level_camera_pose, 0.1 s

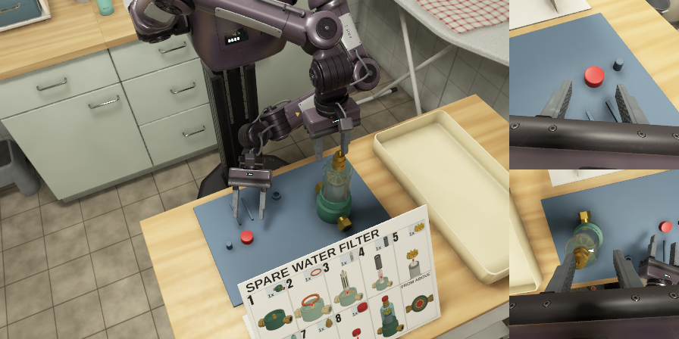R 120 762 655, 6 99 -11, -96 3 -29, 50. L -85 987 643, -11 62 -77, -99 0 13, 58. Base. Camera 1046, -5 78 63, 100 7 0
R530691414506599489404503471050 L479747411489562423401500513058 B500500500

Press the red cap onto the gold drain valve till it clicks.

R523687406513597479408505462050 L479747411489563423401500513058
